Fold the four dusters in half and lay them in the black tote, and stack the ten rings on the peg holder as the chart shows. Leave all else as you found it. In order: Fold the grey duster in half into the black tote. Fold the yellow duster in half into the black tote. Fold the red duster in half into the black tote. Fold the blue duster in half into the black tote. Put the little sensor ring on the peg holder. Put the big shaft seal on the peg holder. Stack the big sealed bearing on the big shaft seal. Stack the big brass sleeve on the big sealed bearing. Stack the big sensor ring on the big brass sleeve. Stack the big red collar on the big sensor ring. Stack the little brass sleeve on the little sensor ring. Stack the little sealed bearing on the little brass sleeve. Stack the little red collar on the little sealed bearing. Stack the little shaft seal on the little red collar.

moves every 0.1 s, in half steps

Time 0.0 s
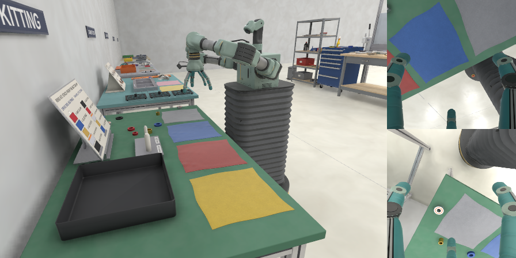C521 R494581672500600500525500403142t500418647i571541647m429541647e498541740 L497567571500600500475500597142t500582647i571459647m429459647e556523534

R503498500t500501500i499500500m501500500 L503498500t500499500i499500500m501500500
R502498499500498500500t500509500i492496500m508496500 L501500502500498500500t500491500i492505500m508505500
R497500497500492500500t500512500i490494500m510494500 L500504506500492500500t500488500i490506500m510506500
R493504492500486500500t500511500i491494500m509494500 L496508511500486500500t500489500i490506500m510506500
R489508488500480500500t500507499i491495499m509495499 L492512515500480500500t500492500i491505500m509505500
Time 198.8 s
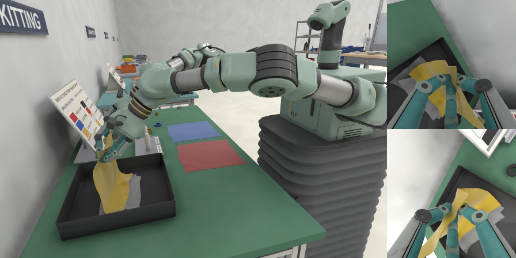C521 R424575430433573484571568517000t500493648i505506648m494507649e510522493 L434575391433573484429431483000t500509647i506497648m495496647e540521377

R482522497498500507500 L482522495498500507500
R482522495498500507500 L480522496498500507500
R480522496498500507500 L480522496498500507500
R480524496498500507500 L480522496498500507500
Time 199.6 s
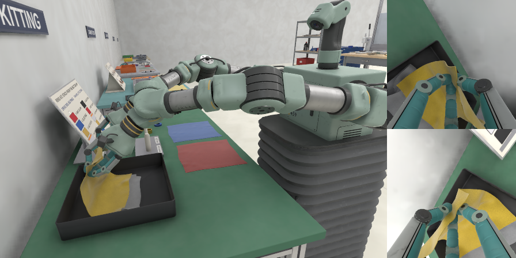C521 R415584428428567483565574515000t500494648i505506648m494507649e508533489 L425584389428567483435426485000t500509647i506497648m495496647e536532380

R482522495498500507500 L482522497498500507500
R482522497498500507500 L482522495499500508500
R482522497499500508500 L482522495499500508500
R483522496499500508500 L483522496498500507500
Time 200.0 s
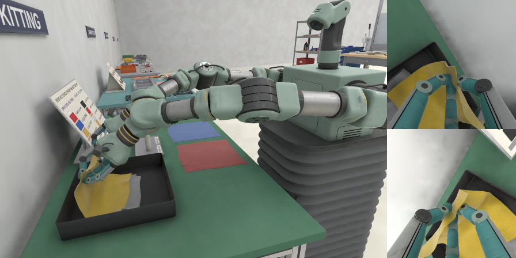C521 R411589427425564482562577515000t500494648i505506648m494507649e507539485 L420589388425563482438423485000t500509647i506497648m495496647e534539383

R486518496498500507500 L486518496498500507500
R489516499497500505500 L490516498
R494510500498500504500 L494510500498500504500
R497508500 L498508501
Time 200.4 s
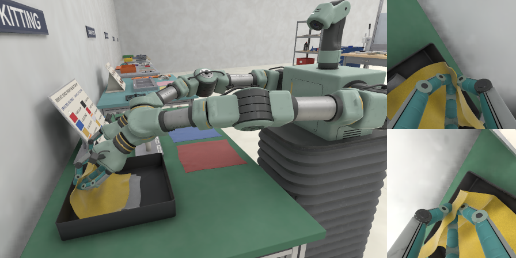C521 R407593426423561481559579514000t500494648i505506648m494507649e508544482 L417593387423561482441421486000t500509647i506497648m495496647e532544386

R501502502500500503500 L502502499
hold
hold
hold
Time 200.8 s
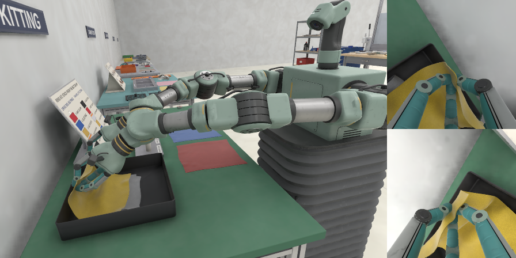C521 R407593426422560481558580514000t500494648i505506648m494507649e508546481 L416593387423561482441420486000t500509647i506497648m495496647e532546387

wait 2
L510496502
R511496504 L513494502
hold
L511496501
